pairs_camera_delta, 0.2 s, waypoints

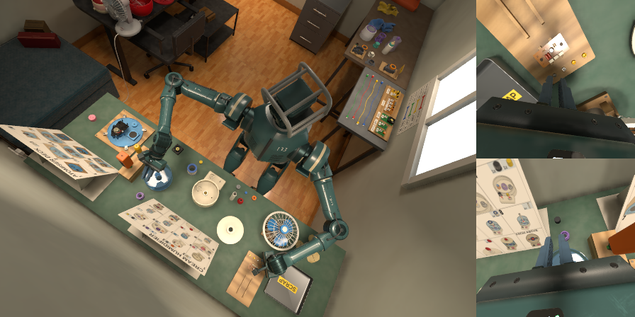R -431 89 1076, -48 81 34, -84 -53 7, 13. L 129 523 1152, -18 38 91, -14 -92 36, 13. Base. Camera 1273, 18 -38 -91

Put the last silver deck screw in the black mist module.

R: position x=+0 y=-1 z=+0 rotation rx=+0.1 ry=+0.0 rz=+0.2 | L: position x=-4 y=+10 z=+17 rotation rx=-0.4 ry=-0.4 rz=+0.2 | base forward=+0 left=+0 turn_left=+0.0
